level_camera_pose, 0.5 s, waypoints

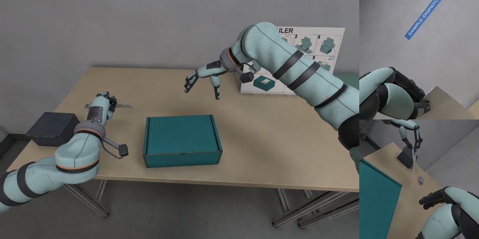R 72 331 426, -8 100 3, -96 -8 28, 81, tips 13 -10 103, 18 89 104, 3 90 106. L -196 332 374, -1 58 82, 0 82 -58, 0, tips 13 -35 103, 17 -44 105, 4 -45 104. Base. Head 0 40. Camera 529, 0 73 68, 100 0 0
R518583356492600503404492528081t500500500i500500500m500500500 L451583343499558582500582442000t500500500i500500500m500500500 B500500500 E500500

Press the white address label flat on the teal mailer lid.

R518583356492600503405492529080t500500501 L491581335496552585502586448000t501494498i500505498m500503499
